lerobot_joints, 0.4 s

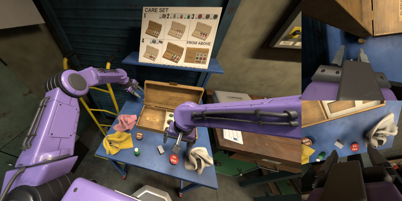R joints 158 4 42 122 -10 -54 70, 356 -37 947, 0 0 -100, 0 -100 0, 94. L joints 120 24 14 62 28 -57 -116, 686 266 909, 30 -49 -82, -88 19 -43, 44. Torso joints 691. Base. Camera 130 23 1411, 69 20 -69, 27 -96 0
{"right_j1.pos": 157.7, "right_j2.pos": 4.1, "right_j3.pos": 41.7, "right_j4.pos": 121.8, "right_j5.pos": -10.3, "right_j6.pos": -54.2, "right_j7.pos": 70.5, "right_grip.pos": 100, "left_j1.pos": 120.2, "left_j2.pos": 23.5, "left_j3.pos": 14.1, "left_j4.pos": 61.6, "left_j5.pos": 27.8, "left_j6.pos": -57.1, "left_j7.pos": -115.9, "left_grip.pos": 47, "t1.pos": 690.8, "forward.pos": 0.0, "left.pos": 0.0, "turn_left.pos": 0.0}

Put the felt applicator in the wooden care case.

{"right_j1.pos": 157.7, "right_j2.pos": 4.1, "right_j3.pos": 41.7, "right_j4.pos": 121.7, "right_j5.pos": -10.3, "right_j6.pos": -54.2, "right_j7.pos": 70.5, "right_grip.pos": 100, "left_j1.pos": 115.2, "left_j2.pos": 19.6, "left_j3.pos": 13.0, "left_j4.pos": 53.1, "left_j5.pos": 31.6, "left_j6.pos": -70.0, "left_j7.pos": -97.9, "left_grip.pos": 40, "t1.pos": 690.8, "forward.pos": 0.0, "left.pos": 0.0, "turn_left.pos": 0.0}
